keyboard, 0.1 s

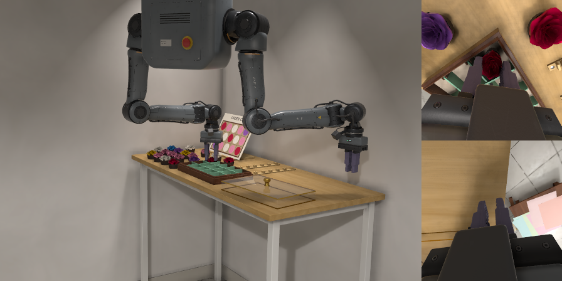R 523 413 1889, 0 100 0, 67 0 -74, 16. L 9 470 2350, 0 100 0, 97 0 -24, 31. Base. Camera 1299, 0 16 99, 100 -1 0

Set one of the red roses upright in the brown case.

L> f1 s1 x3
